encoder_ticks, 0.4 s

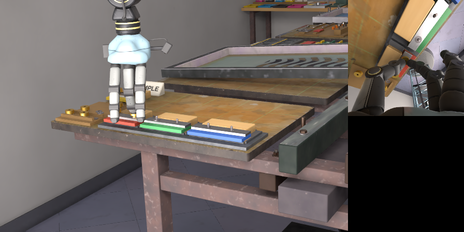R joints -47 29 -40 134 36 30 87, 505 88 61, -1 -3 -100, -32 -95 3, 2, tips 0 -13 172, 30 95 176, 0 12 176, -30 97 175. Torso joints 589. Base. Camera 295 -1281 431, 21 94 -28, 97 -24 -6
1509,2373,1587,3567,2454,2384,3037,2,0,-13,172,30,95,176,0,12,176,-30,97,175,589,0,0,2048

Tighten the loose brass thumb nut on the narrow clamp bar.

1492,2389,1566,3564,2487,2394,3123,0,0,-3,168,30,95,176,0,-11,164,-30,95,176,588,0,0,2048
